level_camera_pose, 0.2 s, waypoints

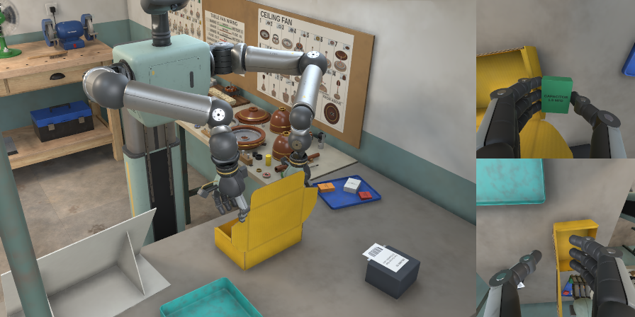R -13 784 1105, 12 98 13, -60 -3 80, 44, tips 0 -32 145, 23 30 146, 0 30 147, -23 30 146. L 196 923 1366, 0 100 0, 91 0 41, 40, tips 0 30 145, 23 -28 147, 0 -28 147, -23 -28 147. Base. Camera 1834, 0 48 87, 100 0 0
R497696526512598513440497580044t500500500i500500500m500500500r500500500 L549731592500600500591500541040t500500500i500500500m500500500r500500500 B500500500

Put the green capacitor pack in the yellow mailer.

L537730582500600500588500547025t500485496i500509498m500509498r500509498
